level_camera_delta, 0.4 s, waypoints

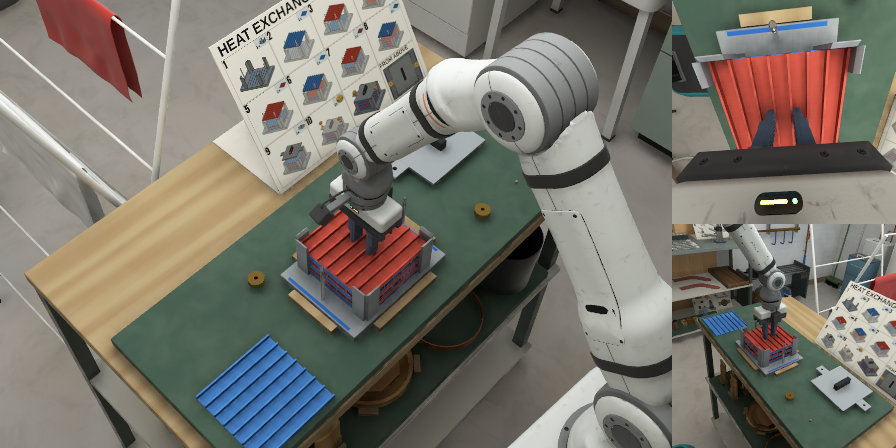R 34 1101 786, -1 100 0, -71 -1 70, 23. Base. Camera 2047, -1 80 60, 100 1 0

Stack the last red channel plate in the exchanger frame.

R500500500500500500515 B501500500
